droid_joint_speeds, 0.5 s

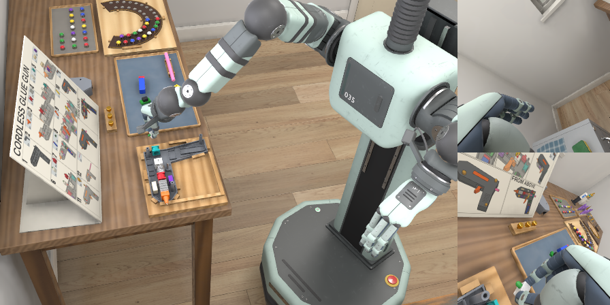R joints 127 -11 -12 93 26 -35 81, 517 -343 71, 0 0 -100, -8 -100 0, 2, tips 13 29 104, 13 50 105, 6 38 53, -8 36 47. L joints 170 61 50 120 79 -16 -37, 419 310 305, 0 0 -100, -100 0 0, 81, tips 13 10 103, 18 -89 104, 3 -89 105, -11 -90 102. Torso joints 667. Base. Camera 1007 569 1096, -44 -53 -73, -80 60 4

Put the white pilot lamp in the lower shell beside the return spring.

[-0.49, -0.20, -0.03, -1.01, 0.28, -0.96, 0.32, 1.00, 0.000, 0.000, 0.000, 0.000, 0.000, 0.000, 0.000, 0.000, 0.000, 0.000, 0.000, 0.000, 0.00, 0.00, 0.00, 0.01, 0.00, 0.00, 0.01, 0.00, 0.000, 0.000, 0.000, 0.000, 0.000, 0.000, 0.000, 0.000, 0.000, 0.000, 0.000, 0.000, 0.000, 0.000, 0.000, 0.000]
